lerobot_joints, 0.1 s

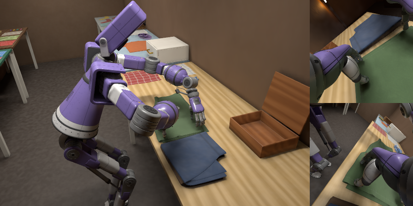R joints 104 81 -105 132 98 -42 -52, 308 -186 35, 0 1 -100, 1 100 1, 58, tips 15 11 124, 21 83 126, 4 83 125, -13 84 122. L joints 105 2 -92 64 100 -49 -37, 513 -171 42, -1 0 -100, 1 100 0, 58, tips 15 -10 125, 21 -83 125, 4 -83 125, -13 -84 121. Torso joints 386. Base. Camera -20 -1213 820, 24 84 -49, 95 -31 -5
{"right_j1.pos": 104.0, "right_j2.pos": 80.5, "right_j3.pos": -104.6, "right_j4.pos": 131.5, "right_j5.pos": 97.7, "right_j6.pos": -41.7, "right_j7.pos": -51.8, "right_grip.pos": 60, "right_thumb_x.pos": 15.1, "right_thumb_y.pos": 10.5, "right_thumb_z.pos": 124.5, "right_index_x.pos": 21.1, "right_index_y.pos": 82.9, "right_index_z.pos": 125.6, "right_middle_x.pos": 4.4, "right_middle_y.pos": 83.3, "right_middle_z.pos": 125.5, "right_ring_x.pos": -12.6, "right_ring_y.pos": 83.7, "right_ring_z.pos": 122.0, "left_j1.pos": 104.9, "left_j2.pos": 1.9, "left_j3.pos": -92.3, "left_j4.pos": 63.9, "left_j5.pos": 99.6, "left_j6.pos": -49.3, "left_j7.pos": -36.7, "left_grip.pos": 60, "left_thumb_x.pos": 15.2, "left_thumb_y.pos": -10.3, "left_thumb_z.pos": 124.5, "left_index_x.pos": 21.0, "left_index_y.pos": -83.2, "left_index_z.pos": 125.4, "left_middle_x.pos": 4.2, "left_middle_y.pos": -83.3, "left_middle_z.pos": 125.1, "left_ring_x.pos": -12.6, "left_ring_y.pos": -84.0, "left_ring_z.pos": 121.5, "t1.pos": 386.2, "forward.pos": 0.0, "left.pos": 0.0, "turn_left.pos": 0.0}

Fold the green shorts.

{"right_j1.pos": 103.9, "right_j2.pos": 80.7, "right_j3.pos": -104.5, "right_j4.pos": 131.2, "right_j5.pos": 98.2, "right_j6.pos": -41.8, "right_j7.pos": -52.6, "right_grip.pos": 60, "right_thumb_x.pos": 15.2, "right_thumb_y.pos": 10.2, "right_thumb_z.pos": 124.5, "right_index_x.pos": 21.1, "right_index_y.pos": 83.0, "right_index_z.pos": 125.5, "right_middle_x.pos": 4.4, "right_middle_y.pos": 83.5, "right_middle_z.pos": 125.5, "right_ring_x.pos": -12.6, "right_ring_y.pos": 84.0, "right_ring_z.pos": 122.0, "left_j1.pos": 104.1, "left_j2.pos": -1.6, "left_j3.pos": -91.8, "left_j4.pos": 59.5, "left_j5.pos": 99.1, "left_j6.pos": -49.3, "left_j7.pos": -37.7, "left_grip.pos": 60, "left_thumb_x.pos": 15.3, "left_thumb_y.pos": -10.5, "left_thumb_z.pos": 123.9, "left_index_x.pos": 20.9, "left_index_y.pos": -83.1, "left_index_z.pos": 125.2, "left_middle_x.pos": 4.2, "left_middle_y.pos": -82.7, "left_middle_z.pos": 125.0, "left_ring_x.pos": -12.7, "left_ring_y.pos": -83.6, "left_ring_z.pos": 121.5, "t1.pos": 386.2, "forward.pos": 0.0, "left.pos": 0.0, "turn_left.pos": 0.0}
